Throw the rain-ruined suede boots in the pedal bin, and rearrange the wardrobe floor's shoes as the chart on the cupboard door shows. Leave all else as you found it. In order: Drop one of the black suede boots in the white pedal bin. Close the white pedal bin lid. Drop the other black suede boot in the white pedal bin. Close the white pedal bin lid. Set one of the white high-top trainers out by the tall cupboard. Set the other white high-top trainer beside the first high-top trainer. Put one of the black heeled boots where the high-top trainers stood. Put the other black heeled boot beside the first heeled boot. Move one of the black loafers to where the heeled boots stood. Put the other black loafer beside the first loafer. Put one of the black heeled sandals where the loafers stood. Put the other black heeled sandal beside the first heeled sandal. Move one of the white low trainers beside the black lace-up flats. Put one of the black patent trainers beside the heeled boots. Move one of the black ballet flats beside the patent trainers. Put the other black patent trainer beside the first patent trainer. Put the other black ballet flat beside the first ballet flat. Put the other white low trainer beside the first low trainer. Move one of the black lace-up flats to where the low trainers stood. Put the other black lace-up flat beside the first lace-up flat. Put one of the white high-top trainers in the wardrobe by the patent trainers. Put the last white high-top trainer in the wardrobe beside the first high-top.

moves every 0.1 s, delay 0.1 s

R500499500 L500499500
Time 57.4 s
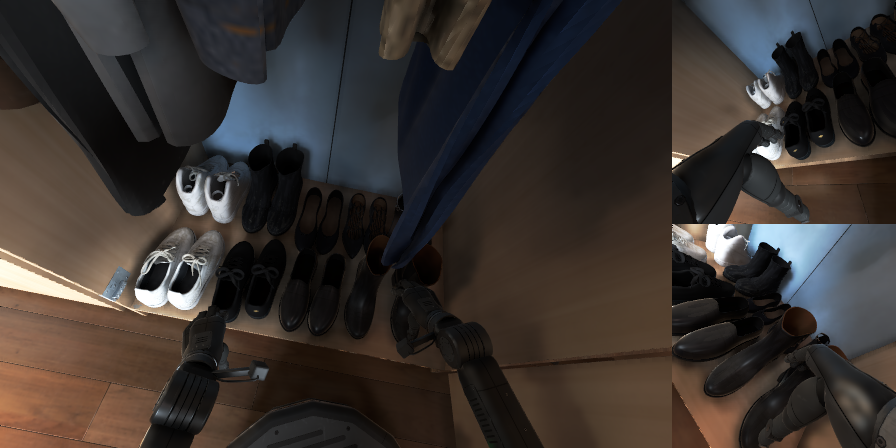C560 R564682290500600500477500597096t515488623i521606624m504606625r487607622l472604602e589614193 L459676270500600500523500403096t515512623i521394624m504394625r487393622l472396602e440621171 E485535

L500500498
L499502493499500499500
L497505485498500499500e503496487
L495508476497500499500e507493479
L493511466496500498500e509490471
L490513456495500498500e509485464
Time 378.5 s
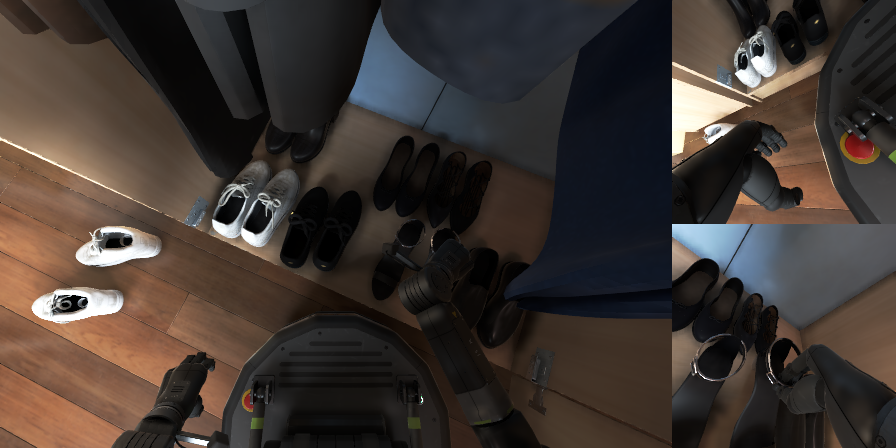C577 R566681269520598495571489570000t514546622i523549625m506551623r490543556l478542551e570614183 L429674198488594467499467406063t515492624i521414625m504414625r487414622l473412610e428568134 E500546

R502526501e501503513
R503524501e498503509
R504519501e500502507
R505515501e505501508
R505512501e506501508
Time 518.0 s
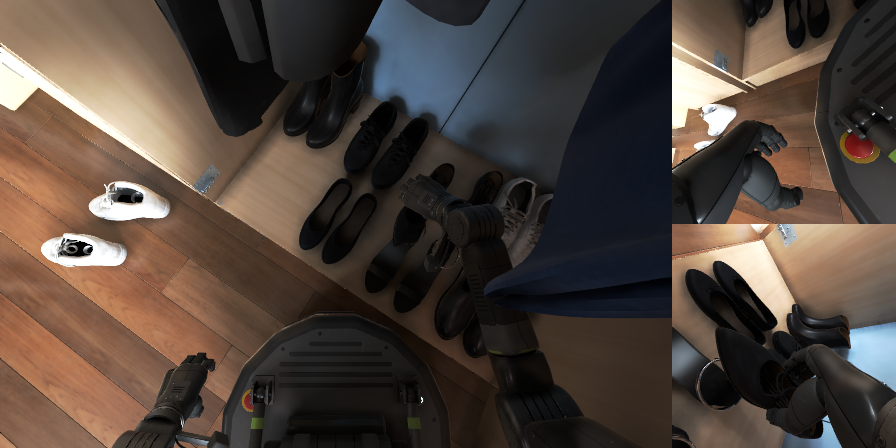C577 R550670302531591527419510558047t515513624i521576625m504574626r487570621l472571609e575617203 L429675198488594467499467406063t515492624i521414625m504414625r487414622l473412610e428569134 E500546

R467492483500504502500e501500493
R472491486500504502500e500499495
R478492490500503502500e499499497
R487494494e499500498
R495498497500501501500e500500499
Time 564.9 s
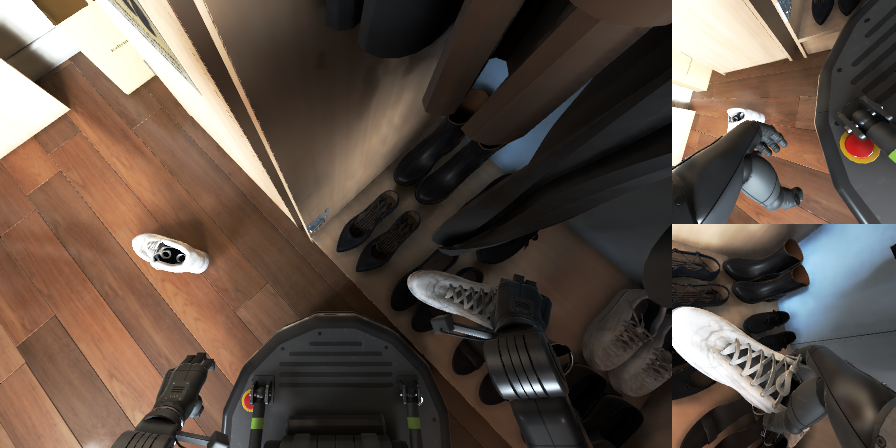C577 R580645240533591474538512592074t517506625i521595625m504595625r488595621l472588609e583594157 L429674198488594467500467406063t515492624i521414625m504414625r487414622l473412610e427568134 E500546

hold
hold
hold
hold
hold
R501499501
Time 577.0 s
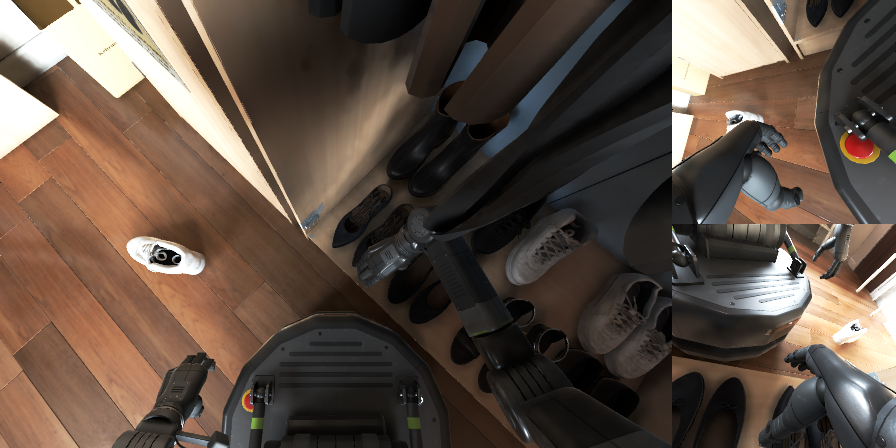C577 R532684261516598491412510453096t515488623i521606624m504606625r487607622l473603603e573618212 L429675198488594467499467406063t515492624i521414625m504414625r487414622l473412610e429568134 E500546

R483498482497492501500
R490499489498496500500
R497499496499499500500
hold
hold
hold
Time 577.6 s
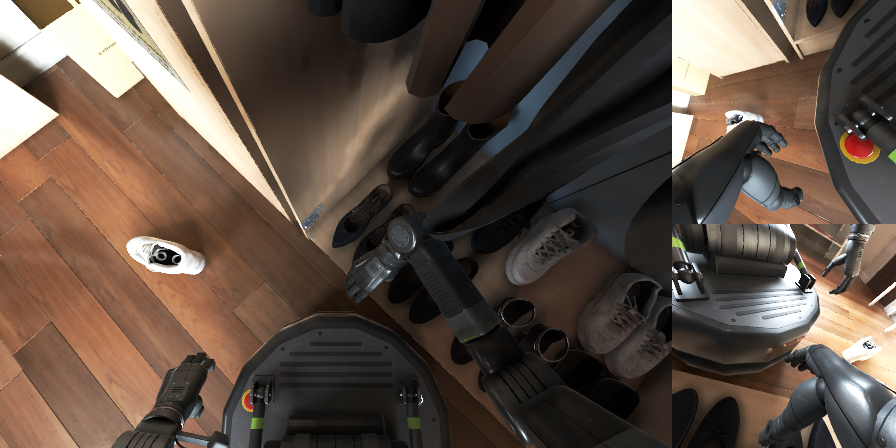C577 R526684254517598488417508444096t515488623i521606624m504606625r487607622l473603603e572618212 L429674198488594467499467406063t515492624i521414625m504414625r487414622l473412610e429568134 E500546

hold
R500500500
hold
R500500500
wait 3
B500502501
B498509505
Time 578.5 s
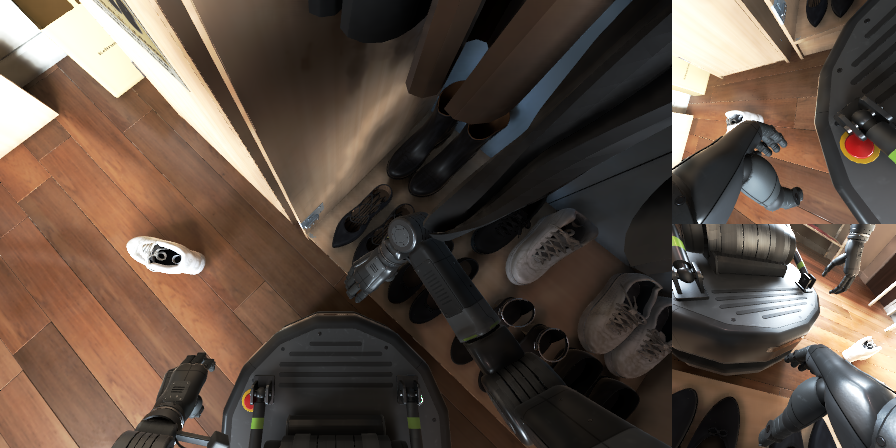C577 R526684254517598488417508445096t515488623i521606624m504606625r487607622l473603603e572618212 L429674198488594467499467406063t515492624i521414625m504414625r487414622l473412610e429568134 E500546

B496520512
B494531518
B492541523
B490548528
B489555532
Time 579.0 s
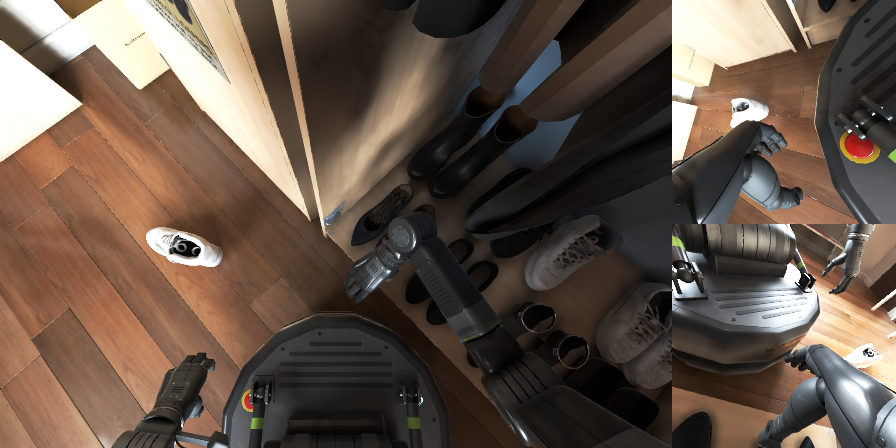C577 R525684254516598488417507445096t515488623i521606624m504606625r487607622l473603603e571618212 L429674198488594467500467406063t515492624i521414625m504414625r487414622l473412610e428568134 E500546

B488561536
B487564537
B485566539
B485567539
B486566538
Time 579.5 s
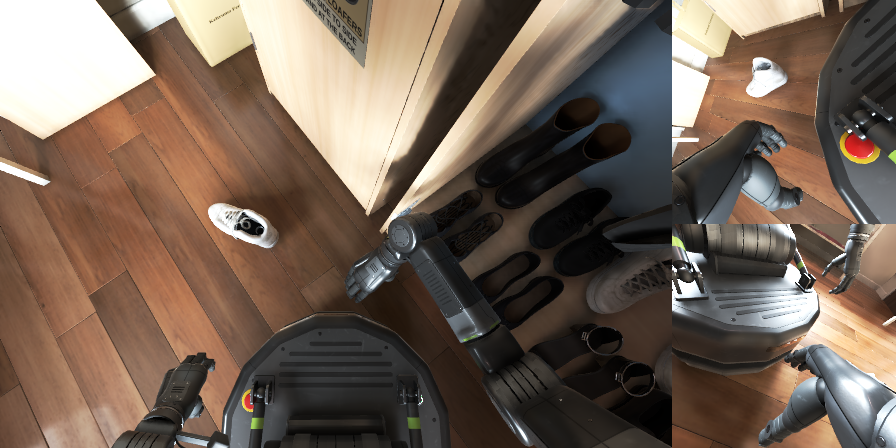C577 R526684254517598488417507445096t515488623i521606624m504606625r487607622l473603603e572618212 L429674198488594467499467406063t515492624i521414625m504414625r487414622l473412610e428568134 E500546

B487563536
B488557534
B489551530
B491544526
B493535520
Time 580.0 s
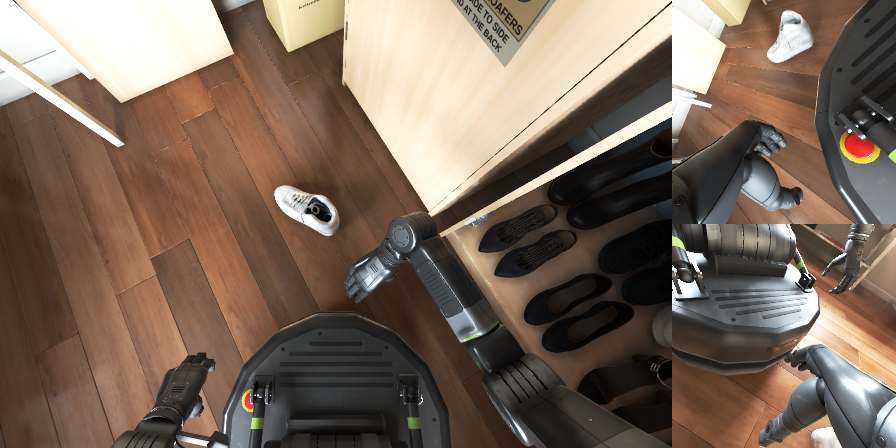C577 R526684254517598488417508445096t515488623i521606624m504606625r487607622l473603603e572618212 L430675198489594467499467406063t515492624i521414625m504414625r487414622l473412610e429568134 E500546

B495526515
B497515509
hold
hold
hold
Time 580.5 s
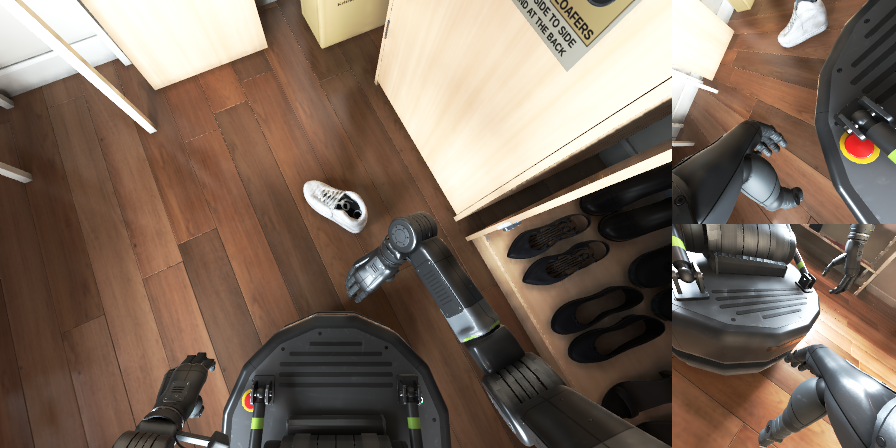C577 R526684254517598488417508445096t515488623i521606624m504606625r487607622l473603603e572618212 L430675198489594467499467406063t515492624i521414625m504414625r487414622l473412610e429568134 E500546

hold
hold
hold
hold
B501499501
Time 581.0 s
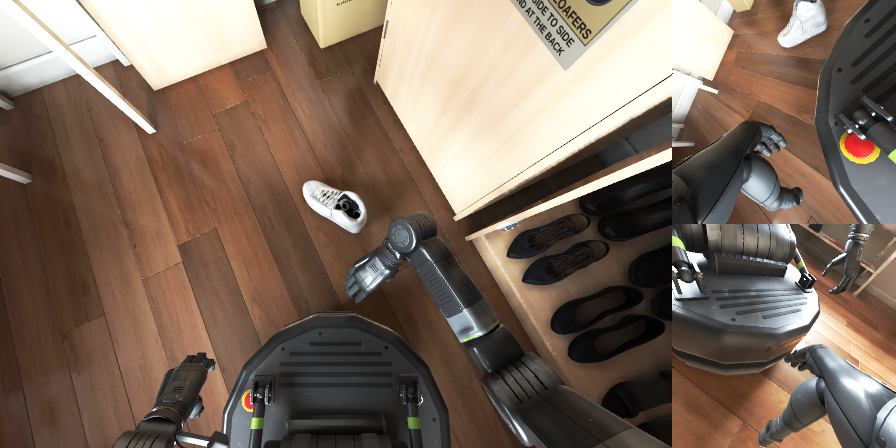C577 R526684254517598488417508445096t515488623i521606624m504606625r487607622l473603603e572618212 L429674198488594467499467406063t515492624i521414625m504414625r487414622l473412610e429568134 E500546

B508496508
B520491519
B533485532
B544480541
B552477549
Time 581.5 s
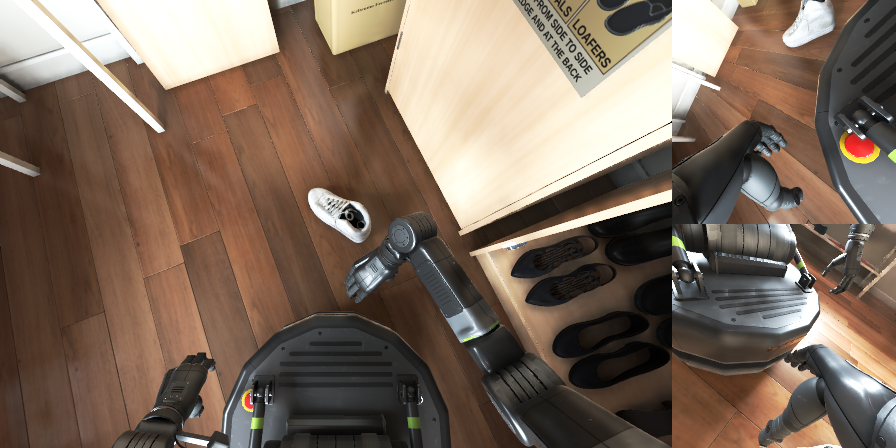C577 R526684255517598489417508445096t515488623i521606624m504606625r487607622l473603603e572618209 L430675199489594467499467406063t515492624i521414625m504414625r487414622l473412610e427569134 E500546

B556476553
B558476555
B557476554
B552478550
B544481543
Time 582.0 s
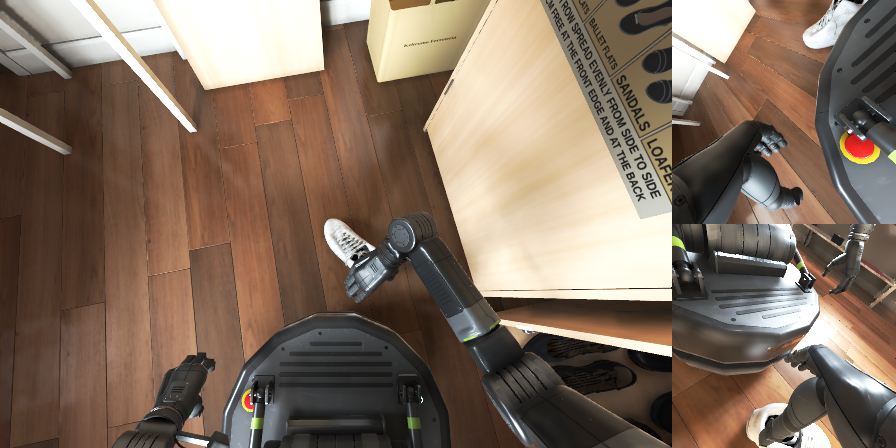C577 R526684254517598488417507445096t515488623i521606624m504606625r487607622l473603603e571618208 L429674198488594467499467406063t515492624i521414625m504414625r487414622l473412610e426568132 E500546

B534485532
B522490522
B509496510
hold
hold
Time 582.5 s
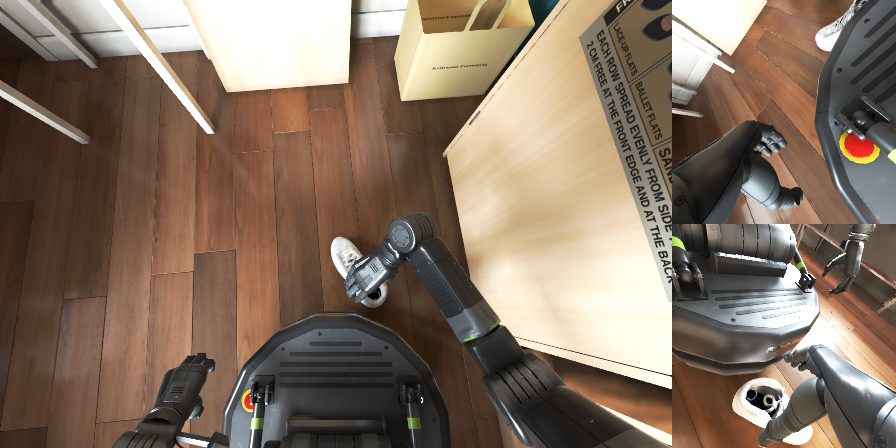C577 R526684254517598488417507445096t515488623i521606624m504606625r487607622l473603603e572618211 L429674198488594467499467406063t515492624i521414625m504414625r487414622l473412610e428568133 E500546

hold
hold
hold
hold
R497500501
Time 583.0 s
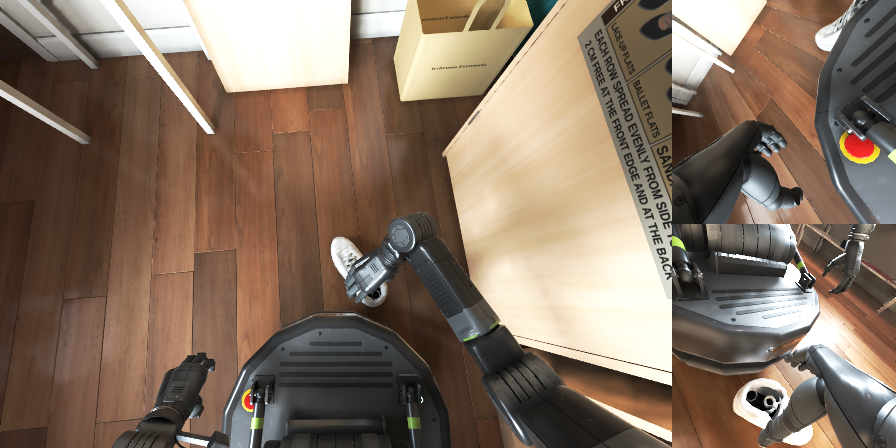C577 R526684254517598488417508445096t515488623i521606624m504606625r487607622l473603603e572618212 L429674198488594467499467406063t515492624i521414625m504414625r487414622l473412610e428568134 E500546

R495501503e501499508
R495506504499500500500e502499512
R496510503e500499512
R495515502
R496516503500500500500
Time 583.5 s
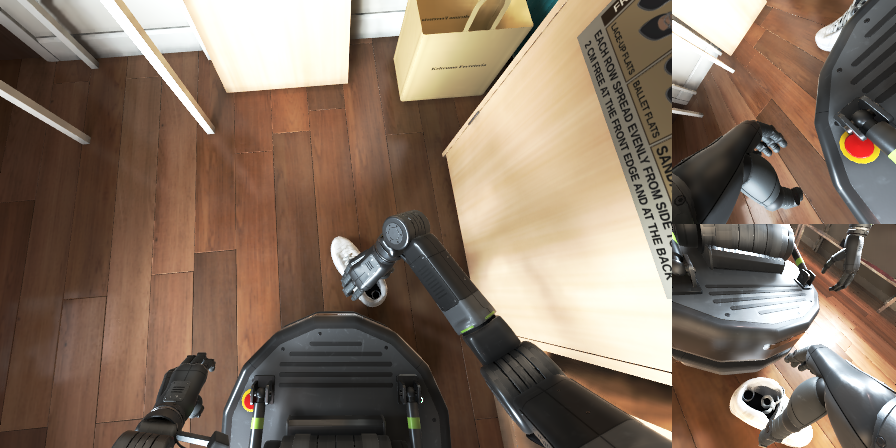C577 R523688256517598487417507444096t515488623i521606624m504606625r487607622l473603603e572618216 L429675198488594467499467406063t515492624i521414625m504414625r487414622l473412610e428568134 E500546

R497518502
R498518502500500500500
R499519500
R500518500
R500511500
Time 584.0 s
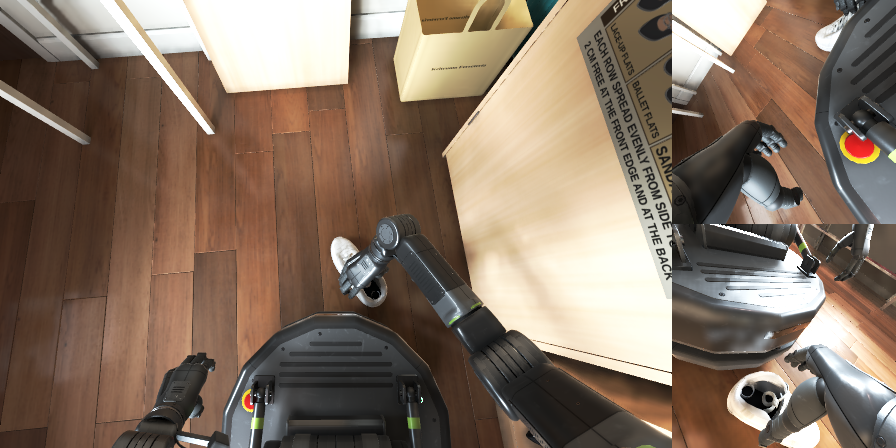C577 R522698256517598486417507444096t515488623i521606624m504606625r487607622l473603603e568618220 L429675198488594467499467406063t515492624i521414625m504414625r487414622l473412610e429568134 E500546

hold
hold
hold
hold
R501507501t500501500i500499500m500499500r500499500l499501500
R502515502
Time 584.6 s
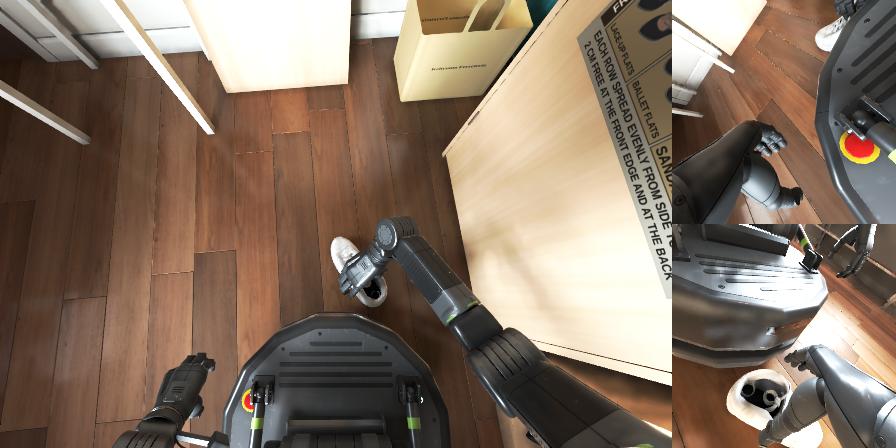C577 R522700257517598487417507444096t515488623i521606624m504606625r487607622l473603603e567618221 L429675198488594467499467406063t515492624i521414625m504414625r487414622l473412610e429568134 E500546

R502520501
R503522501500500500500
R502523500
R502523499
R502519499500500500500
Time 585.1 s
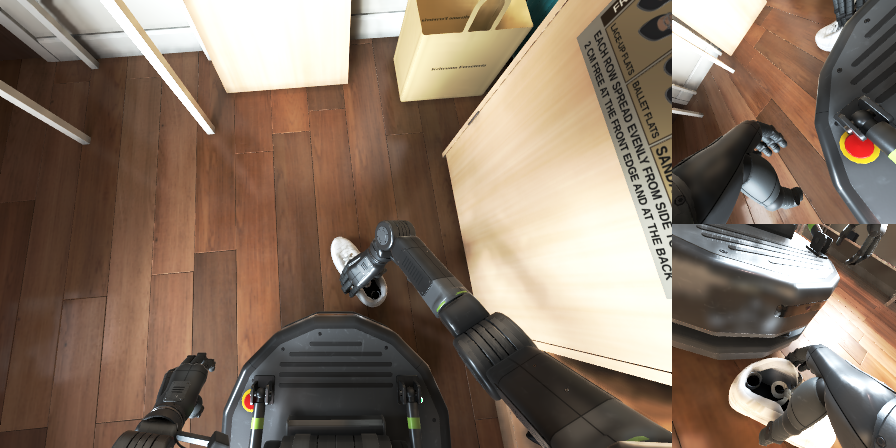C577 R523712257517598486417507444096t515489623i521605624m504606625r487606622l472604603e562617227 L429675198488594467499467406063t515492624i521414625m504414625r487414622l473412610e429568134 E500546

R502514499
R500507499
R500502500
hold
Rt500506502i500495502m500496500r500498500l500499501
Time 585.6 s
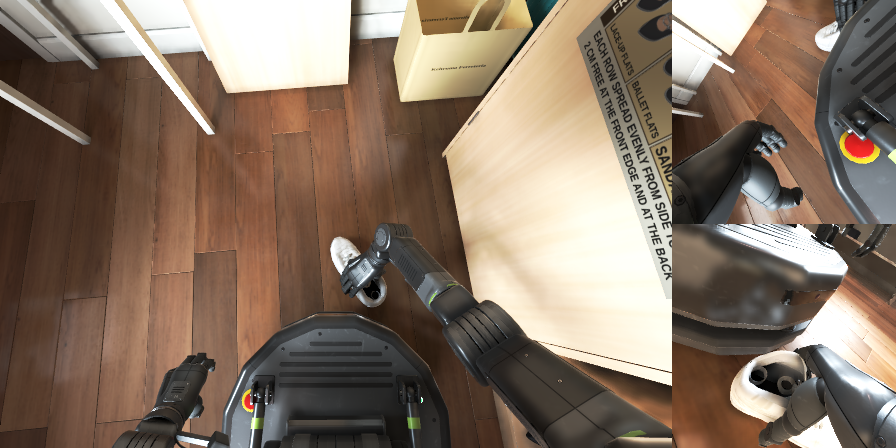C577 R524717257517598486417507444096t515488623i521606624m504606625r487606622l472604603e558616231 L429675198488594467499467406063t515492624i521414625m504414625r487414622l473412610e429569134 E500546

Rm500494501r500496500l500498501
Rm500494500r500496500
Rt500505501i500496501m500495500r500496500l501496502
Ri500499500m500495500r500496500l500495502
Rt500504501m500495500r500496500l500495502
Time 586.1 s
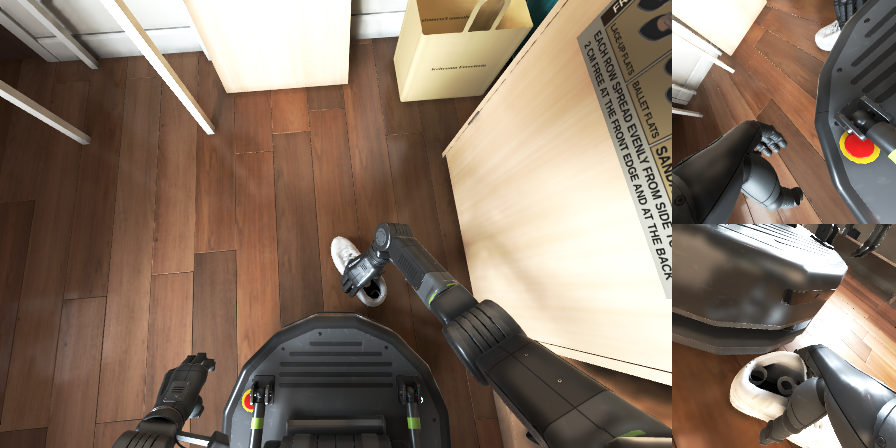C577 R524717257517598486417507444096t515490623i521604624m504599625r488600622l473598606e558616231 L429675198488594467499467406063t515492624i521414625m504414625r487414622l473412610e429569134 E500546

Rm500495500r500496500l500495502
Rm500495500r500496500l500494501
Rt500511502i500491502m500498500r500496500l499503499
Rt500513502m500498500r500499500
hold
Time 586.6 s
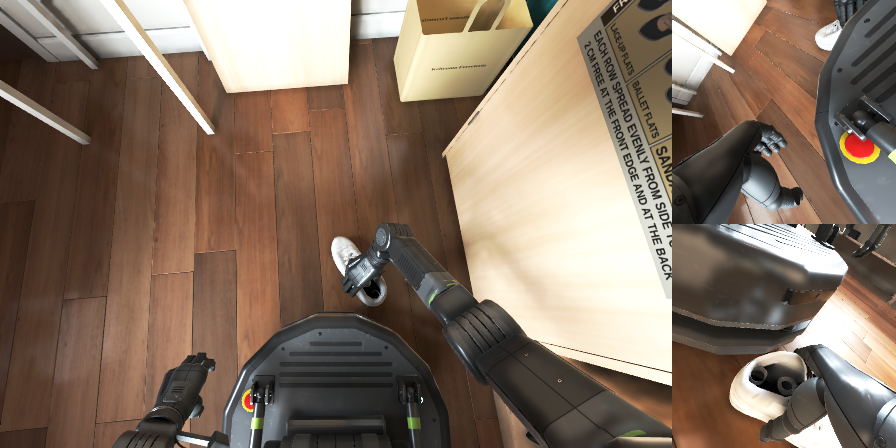C577 R524717257517598486417507444090t515494624i521601625m504597625r487596622l472592608e557616231 L429675198488594467499467406063t515492624i521414625m504414625r487414622l473412610e429568134 E500546

Rt500510501i500495501m500497500r500499500l500501500
Rt500511501i500494501m500496500
Rt500512501i500493501m500495500
Rt500513501i500493501m500494500
Rt500515501i500492501m500494500r500498500l500499501
Rt500516501i500492501m500493500l500498501
Rt500517501i500492501m500493500l500499500
Rt500519501i500491501m500493500r500497500l500499501
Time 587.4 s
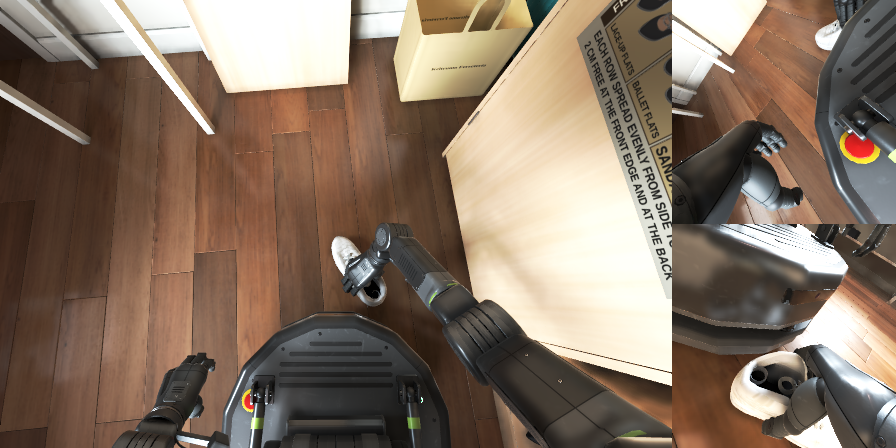C577 R524717257517598486417507445082t515499624i521596625m504596625r487595622l472592608e558616231 L429675198488594467499467406063t515492624i521414625m504414625r487414622l473412610e429568134 E500546

Rt500520501i500491501m500492500
Rt500521500i500490501l500499500
R500495499t500523500i500490501m500492500r501497500
R499490499501499500500t501524500i500489501m500491500r501496500
R498483501t500525500i500488501
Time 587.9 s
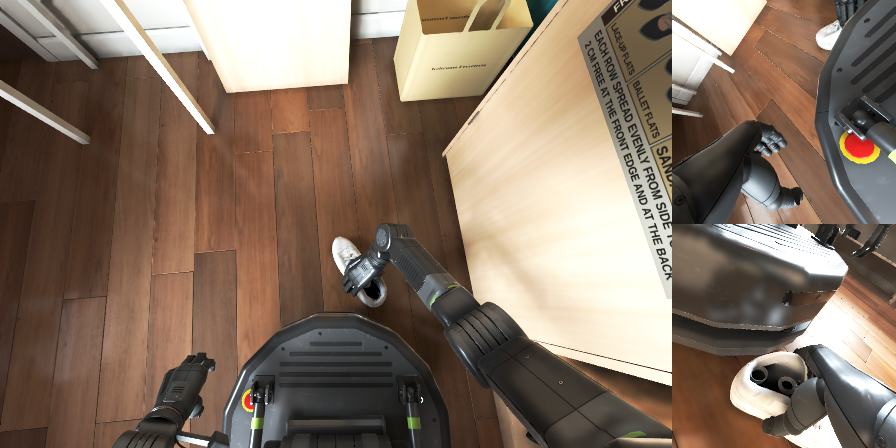C577 R524717256517597486417507444079t516500624i521595625m504595625r487594621l473590608e558616230 L429675198488594467499467406063t515492624i521414625m504414625r487414622l473412610e429568134 E500546

R497477502t500526499i500487501m500490500
R498472501
R498471501t500528499i500486501r500496501
R498474502t500529498i500485501m500489499
R498479501500500500500t500531498
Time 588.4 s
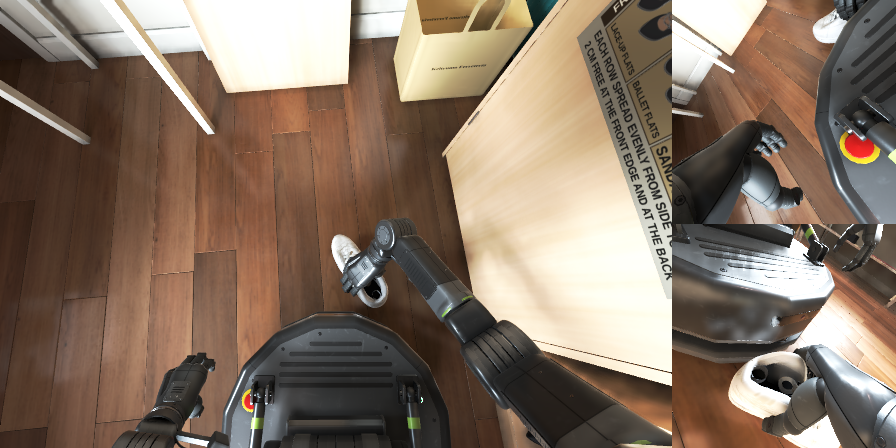C577 R523704257518598487418507444078t516501625i521594625m504594625r488594622l473590609e564618224 L429675198488594467499467406063t515492624i521414625m504414625r487414622l473412610e429568134 E500546

R499486500
Rt500533497i500483500m500488499l500499501
hold
Rt501535496i500481500m500487499l500498501
Rt501537496m500486499
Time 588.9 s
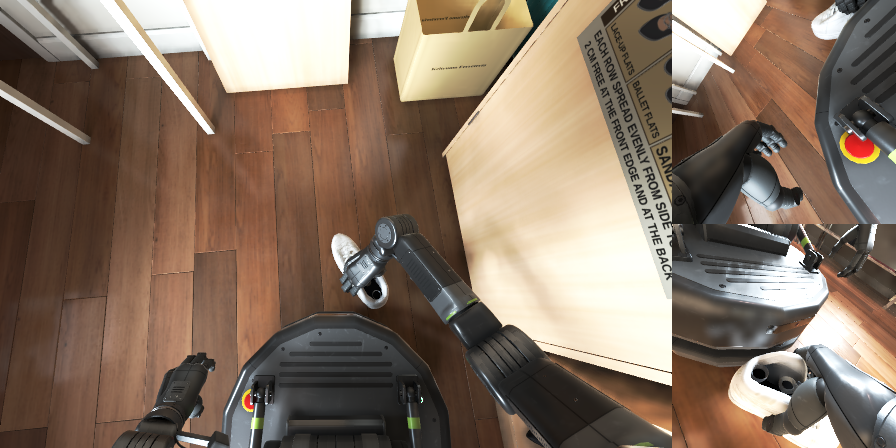C577 R523700257518597486418507444077t517502625i521594625m504594625r487594622l473590609e566618222 L429675198488594467499467406063t515492624i521414625m504414625r487414622l473412610e429568134 E500546

Rt501538495i500480501
Rt500539495i500479501m500485499r500496500
R499498501t501540494i500478500
hold
Rt501542493i500477500m500485499r500495500
R500499499t501543493i500476500m500484499
Rt501544492
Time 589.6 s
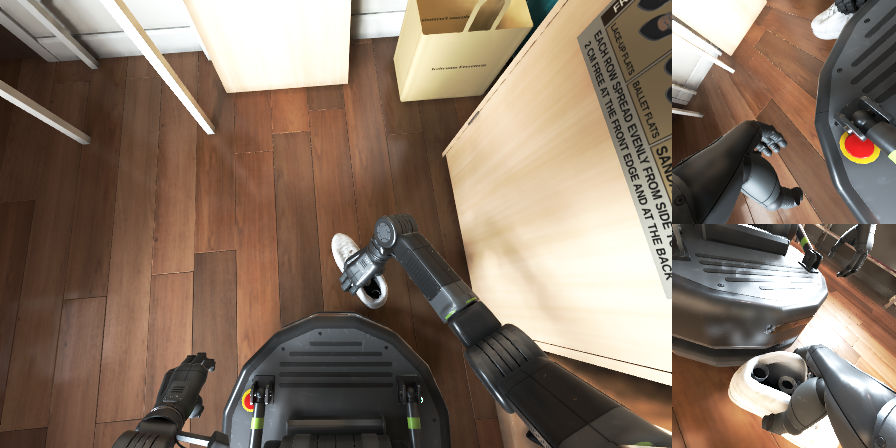C577 R522700257518597486418507444075t517503625i520594625m504594625r487593622l473589609e566618222 L429675198488594467499467406063t515492624i521414625m504414625r487414622l473412610e429568134 E500546

R501496502501501500500
R503492509501504499500
R506489516501508497500
R508486520501510496500
R509484522500511496500
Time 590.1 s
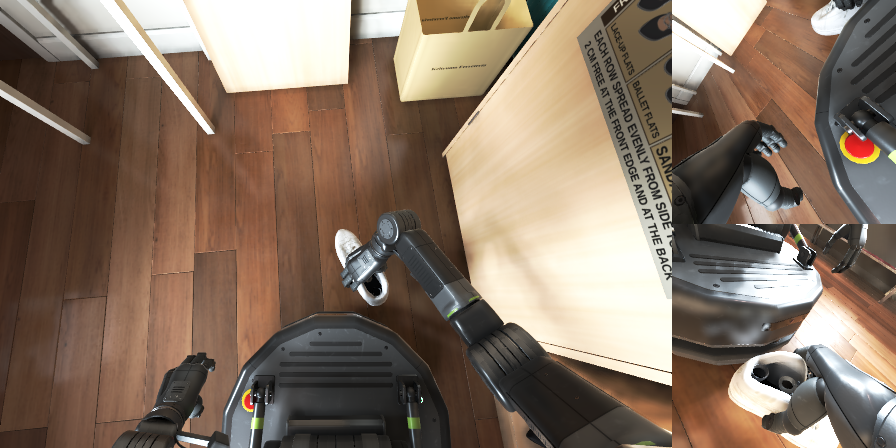C577 R523698261519597486415509449075t518504625i520594625m504594625r487593622l473589609e567618223 L429675198488594467499467406063t515492624i521414625m504414625r487414622l473412610e429568134 E500546

R510482525500513496500
R510481526501514496500e509497511
R510481524501512496500e512496512
R509484520501510496500e509497510
R507485518501509497500
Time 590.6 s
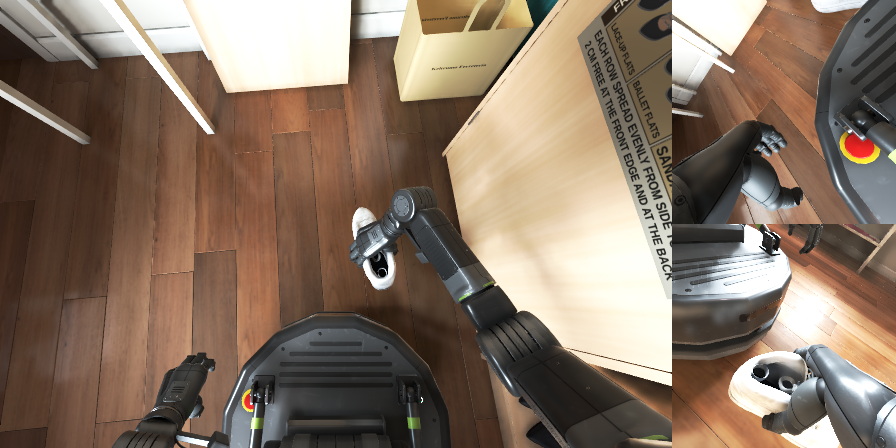C577 R529690273523595481406517469075t518504625i520594625m504594625r487593622l473589609e571616228 L429674198488594467499467406063t515492624i521414625m504414625r487414622l473412610e428568134 E500546

R505489513501507498500
R502493506
hold
hold
R500498500
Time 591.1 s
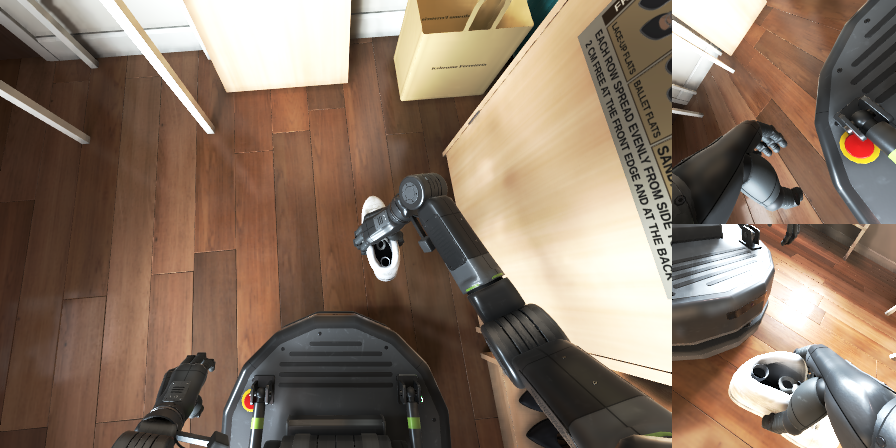C577 R531685278524595479404520479075t518504625i520594625m504594625r487593622l473589609e572615230 L429674198488594467499467406063t515492624i521414625m504414625r487414622l473412610e428568134 E500546

B498501498
B490506493
B479513485
B468521476
B459526469
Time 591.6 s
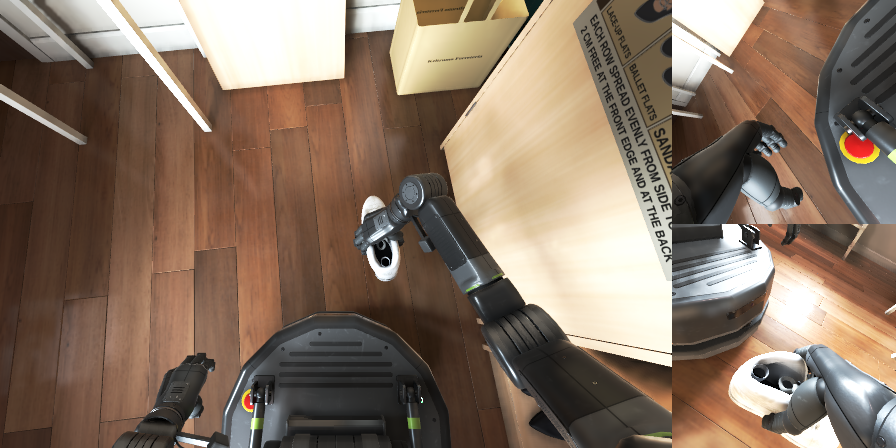C577 R531685278524595479404519478075t518504625i520594625m504594625r487593622l473589609e572615232 L429674197488594467499467406063t515492624i521414625m504414625r487414622l473412610e429568134 E500546

B452531464
B448534461
B447535460
B448534461
R500498501500501500500 B452531464
